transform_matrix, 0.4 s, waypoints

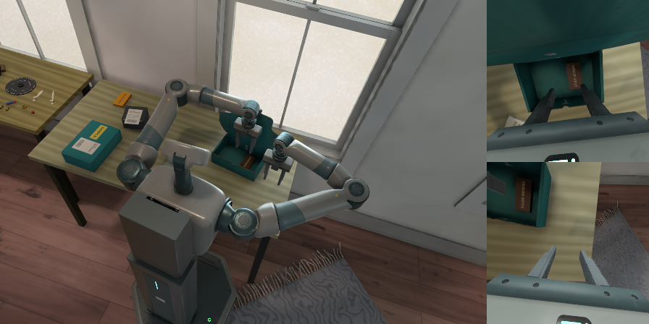R 449 -237 923, 0 1 -100, 0 -100 -1, 60. L 574 -37 912, 0 0 -100, -5 -100 0, 66. Base. Camera -504 -365 2178, 61 18 -77, 40 -91 11
right matrix: 1.000 0.000 -0.004 0.449 0.000 -1.000 0.005 -0.237 -0.004 -0.005 -1.000 0.923; gripper: 0.060
left matrix: 0.999 -0.048 0.003 0.574 -0.048 -0.999 0.000 -0.037 0.003 0.000 -1.000 0.912; gripper: 0.066
base: 0.000 0.000 0.000

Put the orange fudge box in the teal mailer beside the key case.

right matrix: 1.000 0.000 -0.004 0.449 0.000 -1.000 0.004 -0.237 -0.004 -0.004 -1.000 0.923
left matrix: 0.999 -0.047 -0.002 0.577 -0.047 -0.999 0.002 0.092 -0.002 -0.002 -1.000 0.921
